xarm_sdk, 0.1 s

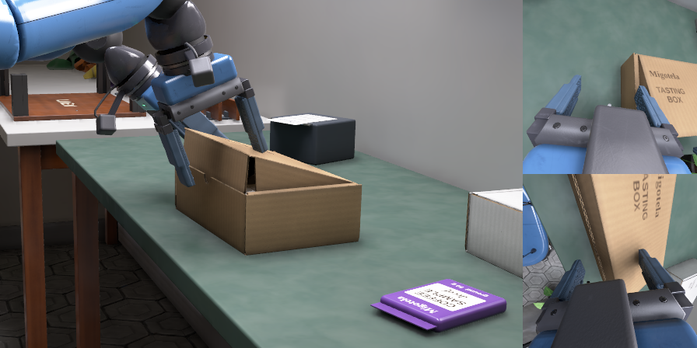R 460 10 97, 34 8 -94, 91 21 35, 94. L 473 209 84, 72 -1 -69, 11 -99 13, 94. Base. Camera 286 -1024 300, 21 96 -21, 98 -21 2
right.set_servo_cartesian([459.7, 9.7, 97.5, 159.5, 0.1, 103.2])
right.set_gripper_position(850)
left.set_servo_cartesian([473.2, 208.9, 83.6, 169.2, -45.4, 14.1])
left.set_gripper_position(847)
base.move(0.0, 0.0, 0.0)

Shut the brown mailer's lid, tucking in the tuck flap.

right.set_servo_cartesian([457.4, 9.1, 80.6, 159.9, 0.0, 103.2])
left.set_servo_cartesian([472.9, 208.8, 76.8, 171.0, -44.7, 12.7])
left.set_gripper_position(850)
